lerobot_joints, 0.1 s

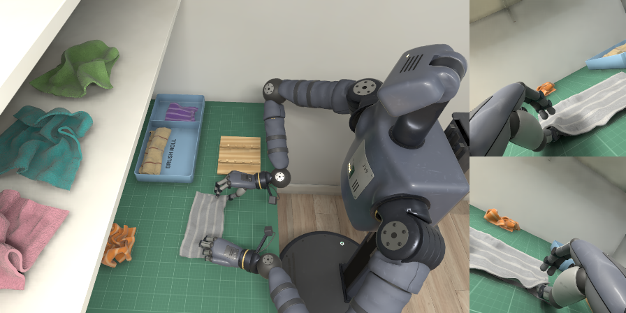R joints 66 35 -123 116 -28 -87 130, 502 -100 810, 62 16 -77, 78 -11 61, 20, tips 15 29 124, 23 64 125, 7 65 125, -10 40 66, -22 39 60. L joints 35 46 -79 111 -40 -46 107, 529 94 811, 56 -32 -76, -78 10 -62, 19, tips 15 -30 124, 24 -64 125, 6 -64 125, -10 -41 66, -22 -39 60. Torso joints 676. Base. Camera 427 546 1840, 3 -63 -78, -100 -5 0
{"right_j1.pos": 66.4, "right_j2.pos": 34.6, "right_j3.pos": -123.1, "right_j4.pos": 115.6, "right_j5.pos": -28.2, "right_j6.pos": -87.4, "right_j7.pos": 130.4, "right_grip.pos": 21, "right_thumb_x.pos": 15.0, "right_thumb_y.pos": 29.3, "right_thumb_z.pos": 124.3, "right_index_x.pos": 23.4, "right_index_y.pos": 64.3, "right_index_z.pos": 125.3, "right_middle_x.pos": 6.5, "right_middle_y.pos": 64.5, "right_middle_z.pos": 125.1, "right_ring_x.pos": -9.8, "right_ring_y.pos": 40.1, "right_ring_z.pos": 65.9, "right_little_x.pos": -21.6, "right_little_y.pos": 38.8, "right_little_z.pos": 59.7, "left_j1.pos": 35.2, "left_j2.pos": 46.2, "left_j3.pos": -79.2, "left_j4.pos": 111.0, "left_j5.pos": -39.7, "left_j6.pos": -46.3, "left_j7.pos": 107.4, "left_grip.pos": 20, "left_thumb_x.pos": 14.9, "left_thumb_y.pos": -29.9, "left_thumb_z.pos": 124.3, "left_index_x.pos": 23.6, "left_index_y.pos": -64.2, "left_index_z.pos": 125.3, "left_middle_x.pos": 6.0, "left_middle_y.pos": -64.1, "left_middle_z.pos": 125.1, "left_ring_x.pos": -10.0, "left_ring_y.pos": -40.8, "left_ring_z.pos": 65.6, "left_little_x.pos": -21.6, "left_little_y.pos": -38.8, "left_little_z.pos": 59.5, "t1.pos": 676.1, "forward.pos": 0.0, "left.pos": 0.0, "turn_left.pos": 0.0}

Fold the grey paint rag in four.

{"right_j1.pos": 65.7, "right_j2.pos": 34.5, "right_j3.pos": -123.2, "right_j4.pos": 116.5, "right_j5.pos": -28.8, "right_j6.pos": -88.7, "right_j7.pos": 130.0, "right_grip.pos": 21, "right_thumb_x.pos": 15.2, "right_thumb_y.pos": 29.7, "right_thumb_z.pos": 124.3, "right_index_x.pos": 23.4, "right_index_y.pos": 64.4, "right_index_z.pos": 125.3, "right_middle_x.pos": 6.5, "right_middle_y.pos": 64.6, "right_middle_z.pos": 125.0, "right_ring_x.pos": -9.9, "right_ring_y.pos": 40.1, "right_ring_z.pos": 65.3, "right_little_x.pos": -21.2, "right_little_y.pos": 38.9, "right_little_z.pos": 59.2, "left_j1.pos": 34.1, "left_j2.pos": 47.0, "left_j3.pos": -79.2, "left_j4.pos": 112.4, "left_j5.pos": -40.6, "left_j6.pos": -47.0, "left_j7.pos": 107.4, "left_grip.pos": 22, "left_thumb_x.pos": 14.8, "left_thumb_y.pos": -28.4, "left_thumb_z.pos": 124.4, "left_index_x.pos": 23.7, "left_index_y.pos": -64.9, "left_index_z.pos": 125.1, "left_middle_x.pos": 6.0, "left_middle_y.pos": -65.1, "left_middle_z.pos": 125.1, "left_ring_x.pos": -10.0, "left_ring_y.pos": -40.0, "left_ring_z.pos": 65.7, "left_little_x.pos": -21.2, "left_little_y.pos": -38.9, "left_little_z.pos": 59.1, "t1.pos": 676.1, "forward.pos": -0.1, "left.pos": 0.0, "turn_left.pos": 0.0}
